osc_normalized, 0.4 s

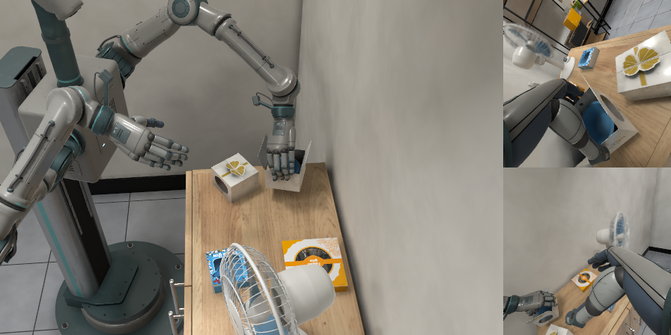R 399 -193 368, 55 60 -58, 74 -67 2, 93, tips 15 -10 122, 21 103 119, 4 105 123, -13 105 119, -28 101 98. L 611 34 106, 25 -3 -97, 8 100 -1, 93, tips 15 14 120, 21 -99 121, 3 -91 123, -13 -95 120, -28 -91 103. Camera 785 -1016 1198, -17 67 -72, 97 23 -1

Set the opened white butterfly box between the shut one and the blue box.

[0.000, 0.000, 0.000, 0.000, 0.000, 0.000, -1.00, 0.000, 0.000, 0.000, 0.000, 0.000, 0.000, 0.000, 0.000, 0.000, 0.000, 0.000, 0.000, 0.000, 0.000, 0.000, -0.072, -0.556, 0.074, 0.002, -0.006, 0.172, -0.68, 0.000, 0.000, 0.000, 0.000, 0.000, 0.000, 0.000, 0.000, 0.000, 0.000, 0.000, 0.000, 0.000, 0.000, 0.000]
